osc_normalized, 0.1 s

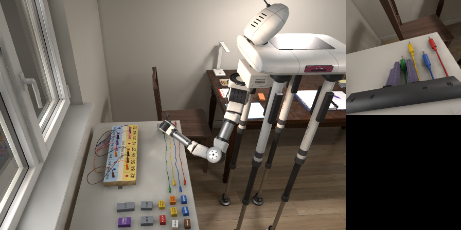R 646 -227 775, 0 -80 -61, -100 0 -1, 18. Base. Camera 735 1275 1907, -8 -82 -56, -100 8 2

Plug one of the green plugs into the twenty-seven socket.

[0.000, 0.000, 0.000, 0.000, 0.000, 0.000, 1.00, 0.000, 0.000, 0.000]
